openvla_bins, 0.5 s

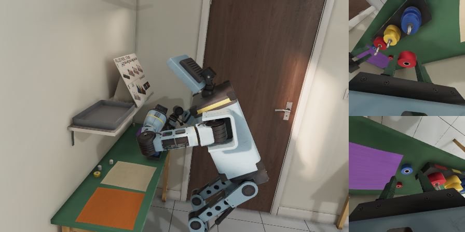R -81 136 1894, -52 85 5, 46 33 -83, 56. L -151 109 1623, -33 66 68, -84 12 -53, 45. Base. Camera 804, 9 -94 -33

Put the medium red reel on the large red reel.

128 128 128 128 128 128 130 157 97 197 126 155 138 93 128 128 128
